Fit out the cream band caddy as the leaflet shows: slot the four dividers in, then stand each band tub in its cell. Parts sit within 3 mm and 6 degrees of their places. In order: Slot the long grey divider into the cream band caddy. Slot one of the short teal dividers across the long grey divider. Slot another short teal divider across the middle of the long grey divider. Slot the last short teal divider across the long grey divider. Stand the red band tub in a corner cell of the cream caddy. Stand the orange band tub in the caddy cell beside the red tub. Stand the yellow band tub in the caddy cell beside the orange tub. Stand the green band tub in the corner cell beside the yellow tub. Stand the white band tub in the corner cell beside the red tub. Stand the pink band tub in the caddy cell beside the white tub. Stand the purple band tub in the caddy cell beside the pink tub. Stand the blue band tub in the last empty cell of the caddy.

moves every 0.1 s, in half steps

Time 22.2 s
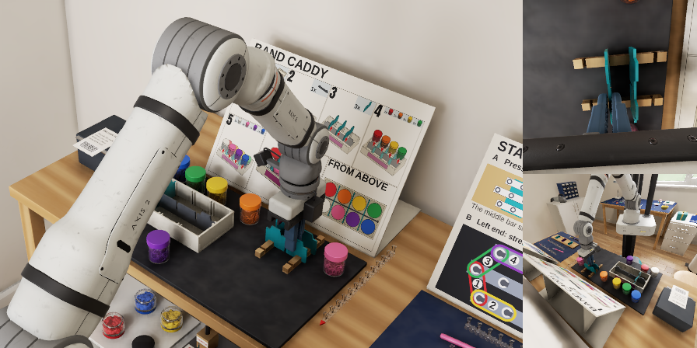C536 R525732515500600500562499578005e486611458

hold
R499498499
hold
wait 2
R499478499
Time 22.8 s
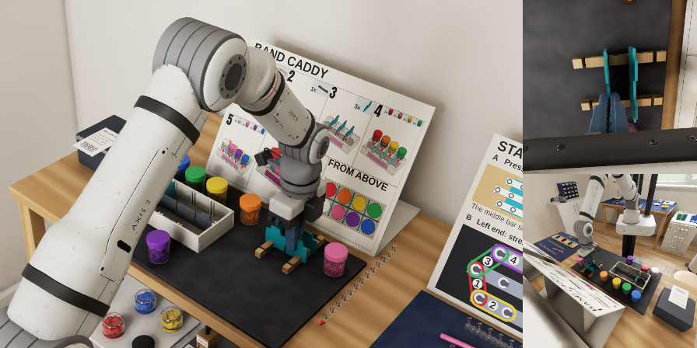C536 R525732515500600501562499578003e486611458

R499454499
R500430497
R499422499500498500500
R488442508500486500500
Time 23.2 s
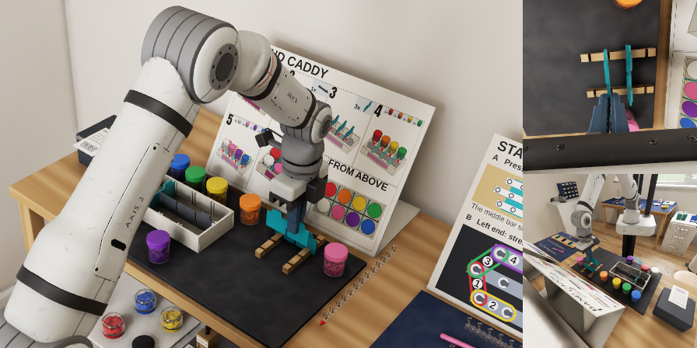C536 R525722515500600501562499578003e483605453

R472470515500472500500
R453488528499456501500
R435492535499446501500
R427494541500442500500
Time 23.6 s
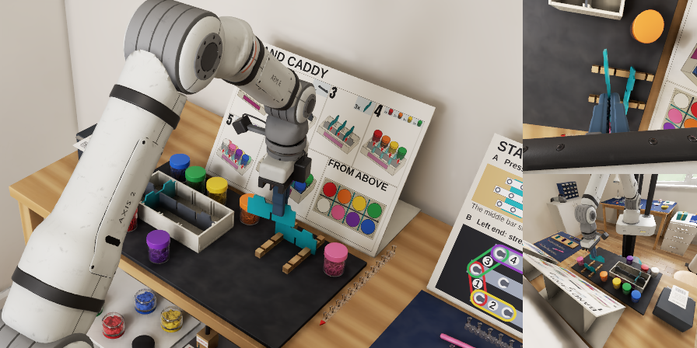C536 R516715520500600500537500593003e477603454

R425496540500440500500
R428498540500440500500
R428500540501440501500
R428502540501440501500
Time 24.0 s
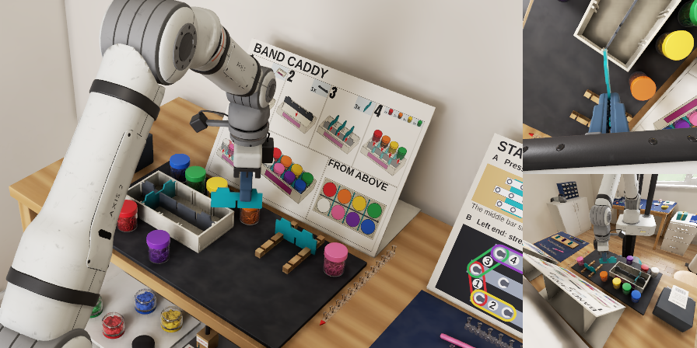C536 R500715529500600500493500600003e470603458

R428502540500440500500
R427504541500440500500
R427506541500440500500
R427510539501440501500
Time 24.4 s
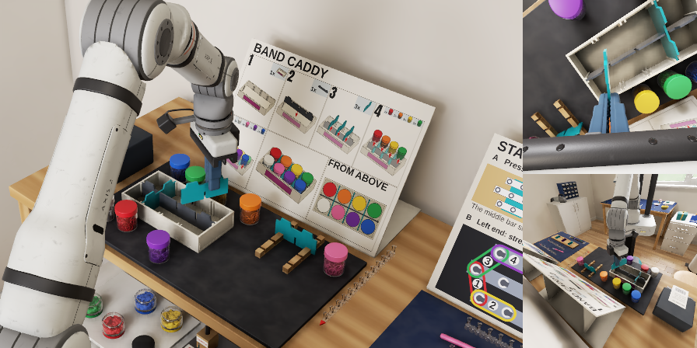C536 R487715536500600500456500590003e463605463

R429512538501440501500
R445514531500450500500
R461512522500464500500
R481508509500480500500
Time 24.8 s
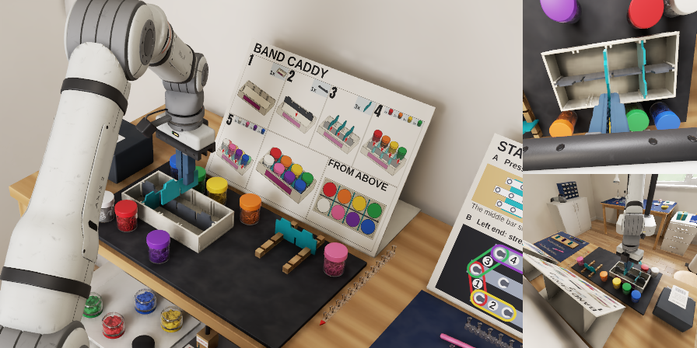C536 R473718544500600500423500564003e457608468

hold
hold
hold
hold
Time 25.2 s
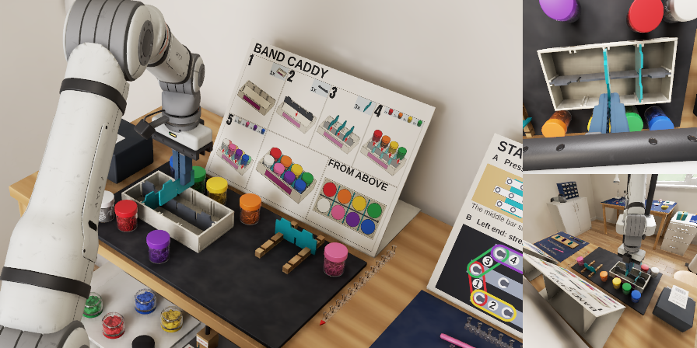C536 R472719544500600501421500562003e457609468

R500510500
R500520500
R499522499
R500514500
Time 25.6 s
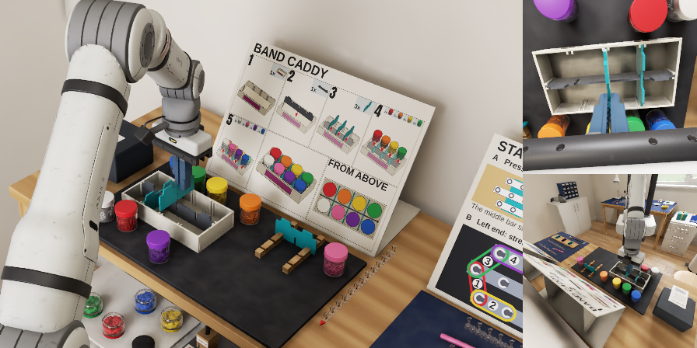C536 R472722544500600500421500562003e457610469

R501510501501500501500
R503506503
R499504501
R494502500
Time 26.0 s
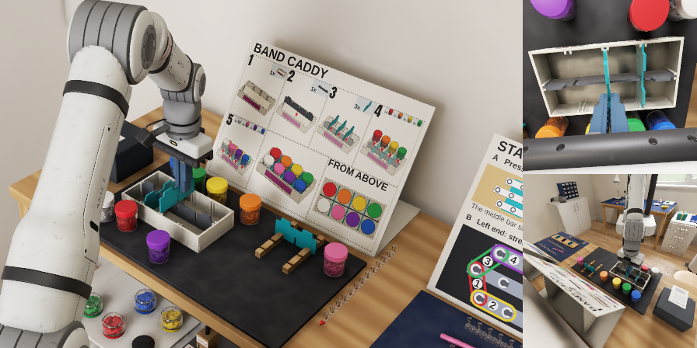C536 R472724545500600501421499562003e457611470

R496502496
hold
R503502497
R504502498
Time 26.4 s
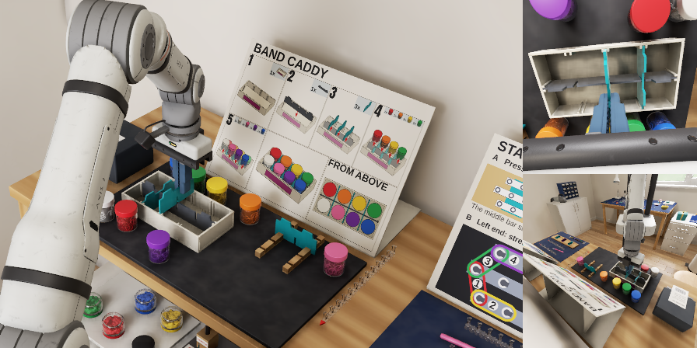C536 R472724544500600501421499562003e457611470

R503502500
R500502503
hold
R497502500
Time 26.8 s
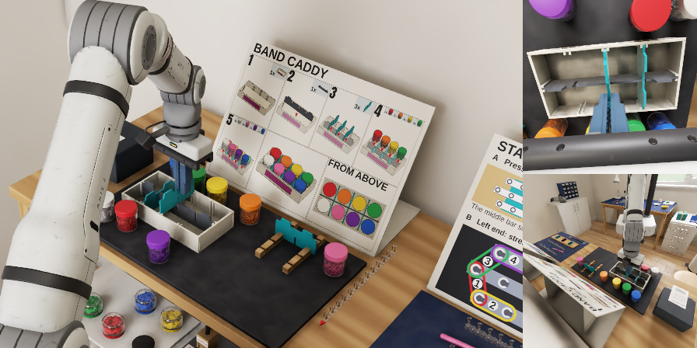C536 R472724544500600501421499562003e457611470

R499502499
hold
hold
hold
R500510500
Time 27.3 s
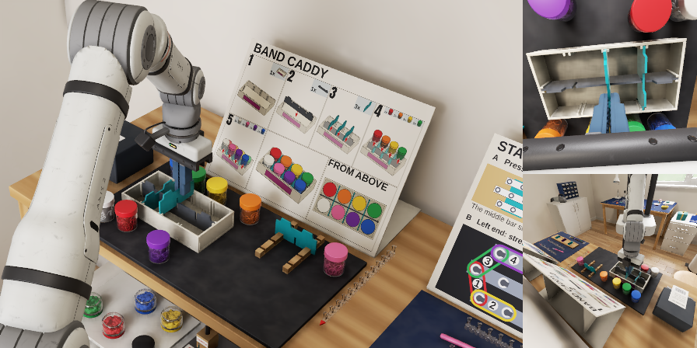C536 R472725544500600501421499562003e457611470

R500522500
R500528500
R500526500
R500520500
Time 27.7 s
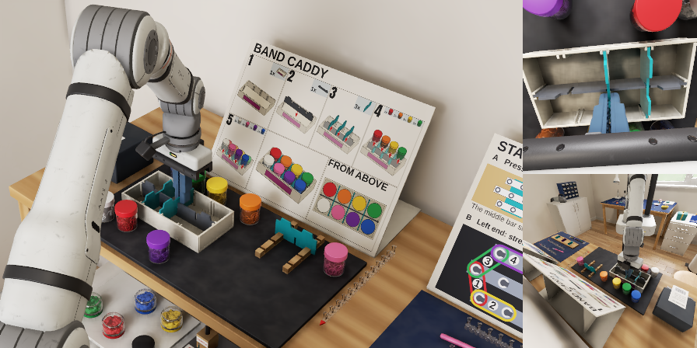C536 R472730544500600501421499562003e458614472

R500514500500500500514
R500508500
hold
hold
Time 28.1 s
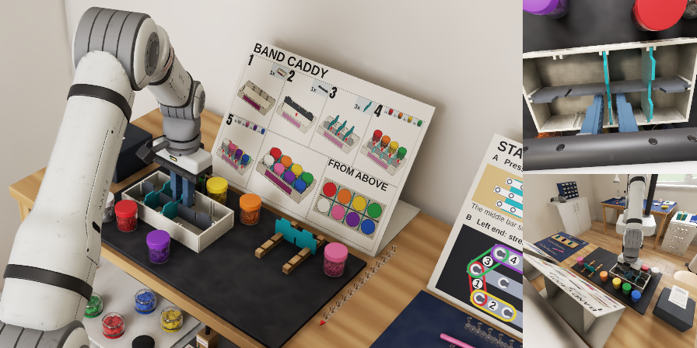C536 R472732544500600501421499562017e458615473

hold
hold
R500486500
R500472500
R501458499
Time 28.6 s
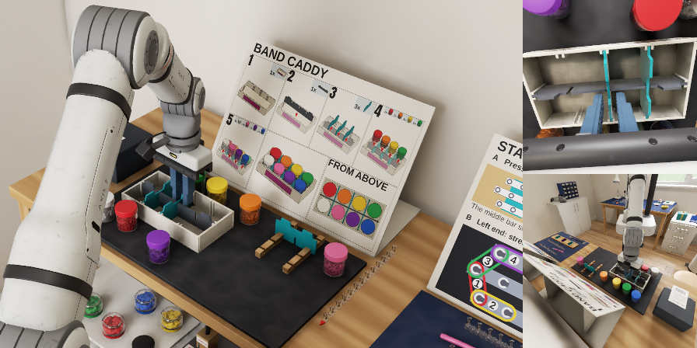C536 R472729544500600501421499562017e458613472

R503454497500502500503
R514462494500514500500
R529476489500528500500
R550486481500544500500
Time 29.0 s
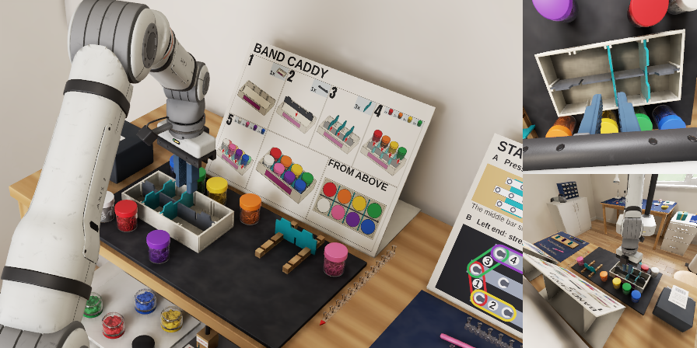C536 R475722543500600501428499569020e459609468

R567488474500554500500
R578490471500560500500
R579492470499560499500
R577496470497560500500
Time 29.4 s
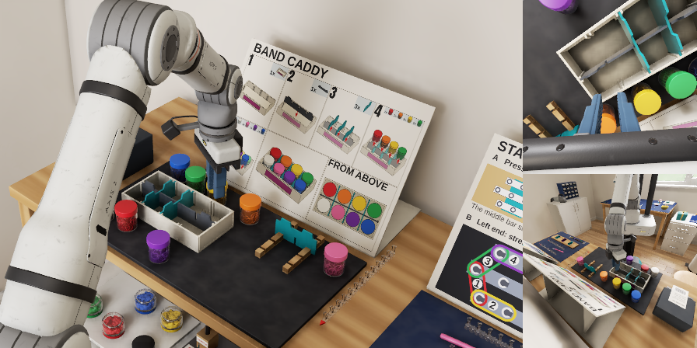C536 R490720537500600501462499593020e466608465

R575496471500560500500
R578498471500560500500
R578500471500560500500
R577502470500560500500
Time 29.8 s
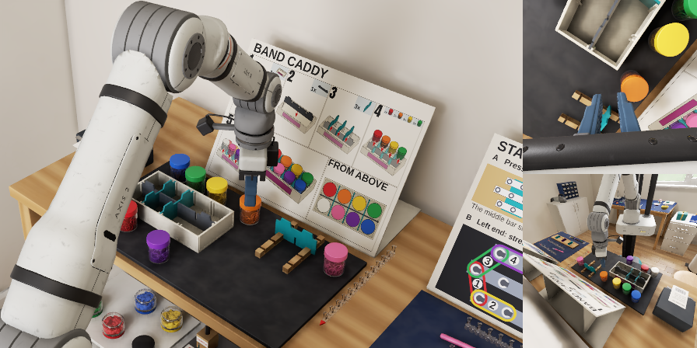C536 R507719531500600501506499600020e474608462

R575502471500560500500
R577504473499560499500
R574508473499558499500
R560510476500550500500
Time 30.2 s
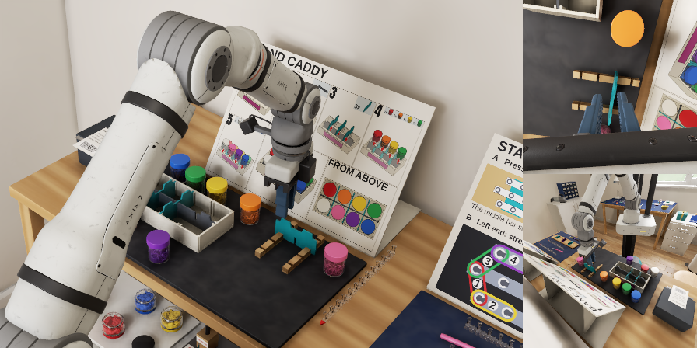C536 R523720526500600500548500588020e482610459

R542510484501538499500
R521506492501520499500
hold
hold
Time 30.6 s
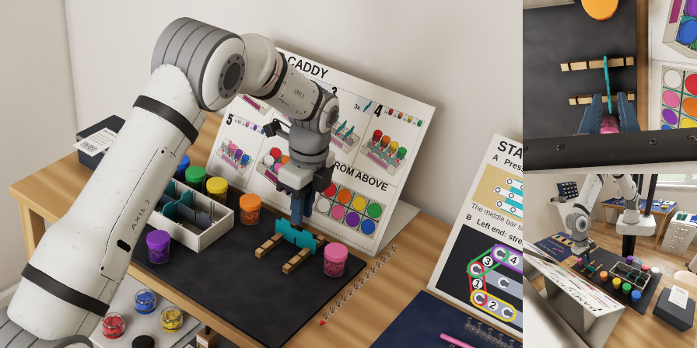C536 R528722523500600501562499578020e485612459

hold
hold
R507512490
R512526484
R511538485
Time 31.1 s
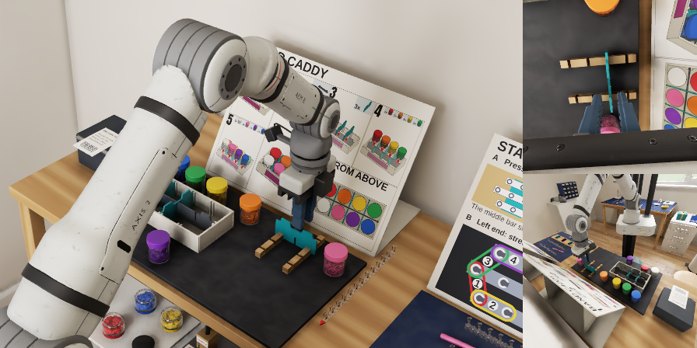C536 R529724522500600501562499578020e487612459

R504540496
R499534499
R500522500500500500481
R499512499
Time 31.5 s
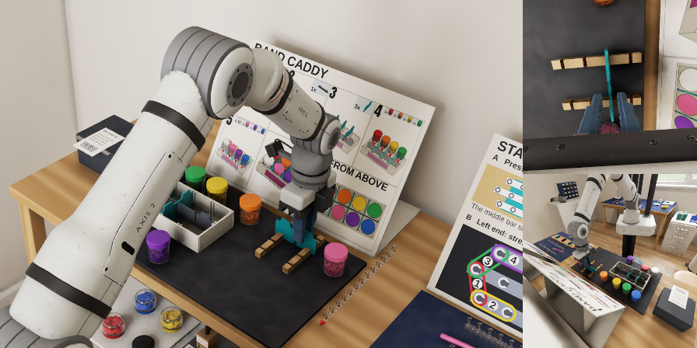C536 R530731521500600501562499578020e488615460

hold
R500500500
hold
hold
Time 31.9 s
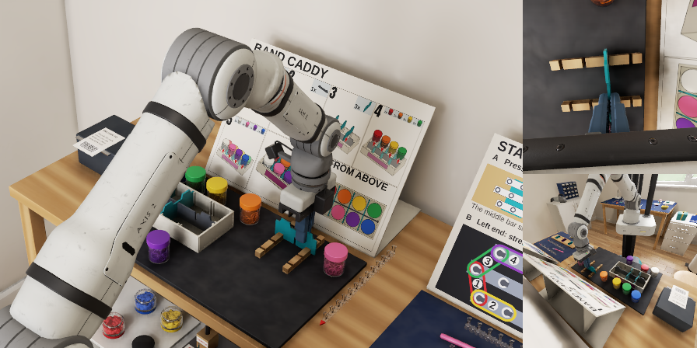C536 R530732521500600501562499578003e488616461

hold
hold
R499480499
R499456499
R499430499
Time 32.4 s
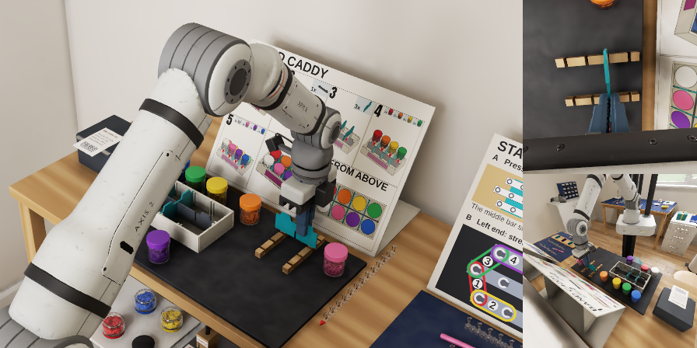C536 R530726521500600501562499578003e487614459

R499420499500498500500
R489440503500486500500
R476470508500472500500
R457488515497456500500
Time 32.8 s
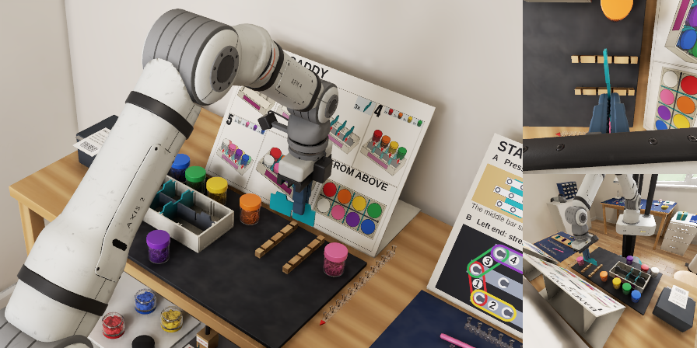C536 R526716522500600501551499586003e484608456

R441492520497446500500
R433494523500440500500
R433496523501440501500
R434496521501440501500
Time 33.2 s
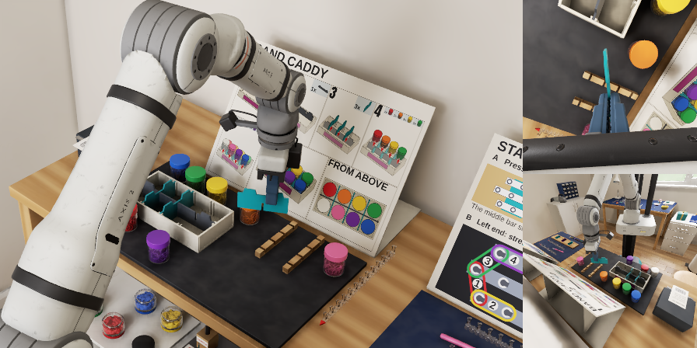C536 R514715526500600500515500599003e477605458

R434498521500440500500
R433502523500440500500
R433504523500440500500
R434504521500440500500
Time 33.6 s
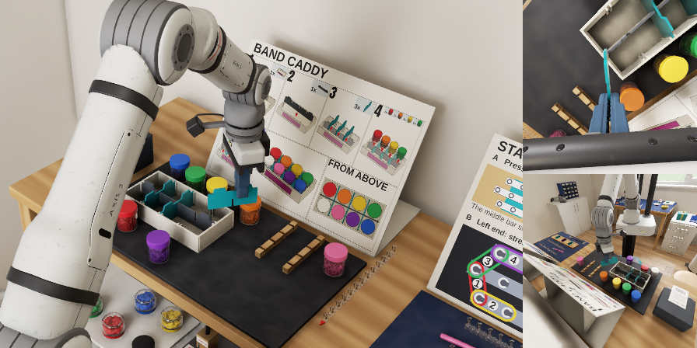C536 R499715531500600500466500594003e470604460

R434506521500440500500
R434510521500440503500
R436512523500442503500
R448512518501452501500
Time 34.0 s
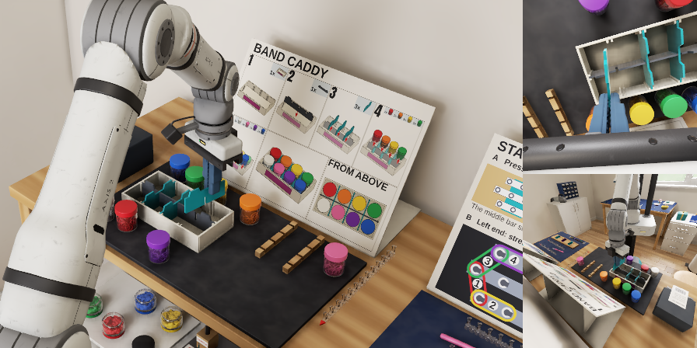C536 R485717536500600500430499571003e464605463

R465512511500464500500
R483508504500480500500
R496504502500492500500
hold
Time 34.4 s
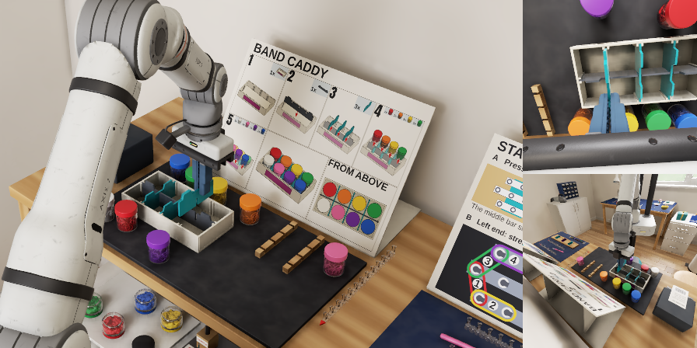C536 R482719537500600500421500562003e462606464

R500498500
hold
hold
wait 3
R499510499
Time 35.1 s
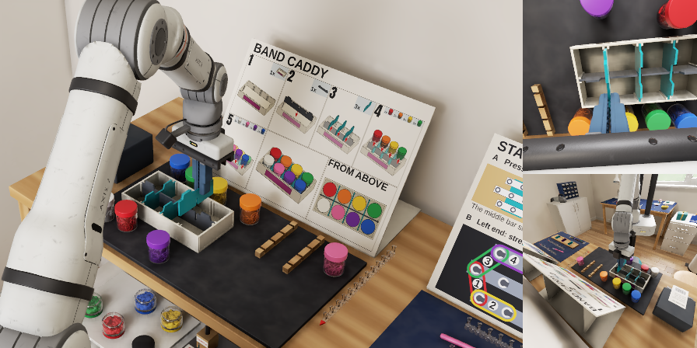C536 R482719537500600501421500562003e462606464

R499520499
R499522499
R500514500
R501508501
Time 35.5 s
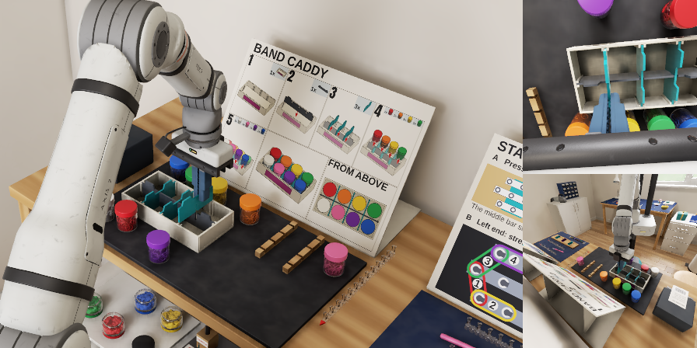C536 R482722537500600500421500562003e462607465

R503506503
R499504501
R496502499
R496502496
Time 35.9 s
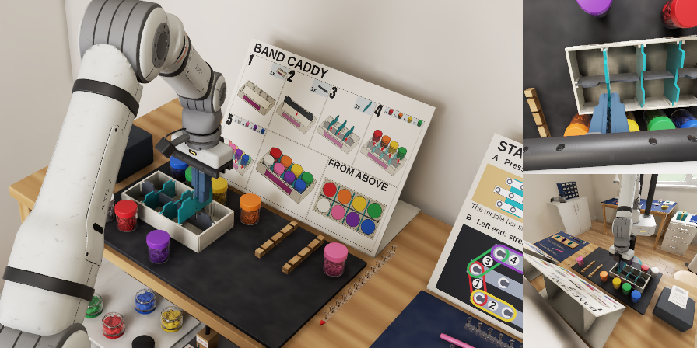C536 R481723537500600500421500562003e462608466

R500502494
R503502497
R504502498
R503502500
